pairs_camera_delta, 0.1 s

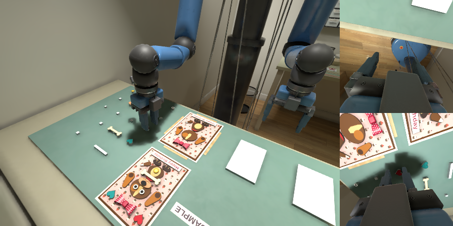R -70 35 583, 0 80 59, -70 42 -58, 32. L 387 32 586, -1 81 59, -80 -36 47, 94. Base. Camera 423, 1 -81 -59

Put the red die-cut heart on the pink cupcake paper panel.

R: position x=-11 y=+0 z=+7 rotation rx=+0.0 ry=-5.5 rz=-3.2 | L: position x=+0 y=+0 z=+0
